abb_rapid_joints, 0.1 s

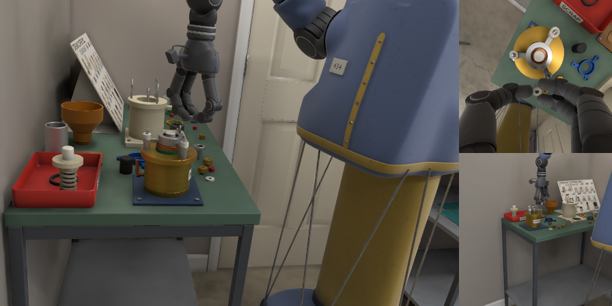R joints 135 17 -128 122 -49 26 -92, 609 -25 166, -1 0 -100, 20 -98 -1, 6, tips 0 -16 158, 15 13 159, -15 13 160. Torso joints 625. Camera 1015 742 400, -53 -78 -33, -85 52 13
MoveAbsJ [135.3,17.4,-128.1,122.4,-49.1,25.6,-92.1], vmax, fine, tool0;
g_MoveTo 6.4;
Set_thumb [0.0,-15.8,158.0];
Set_index [15.2,13.0,159.3];
Set_middle [-15.2,13.3,160.3];
Set_torso [625.2];

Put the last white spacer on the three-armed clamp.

MoveAbsJ [133.7,19.6,-127.6,121.1,-52.1,25.3,-95.5], vmax, fine, tool0;
g_MoveTo 4.6;
Set_thumb [0.0,-14.6,157.1];
Set_index [15.2,13.1,158.6];
Set_middle [-15.2,11.8,159.8];
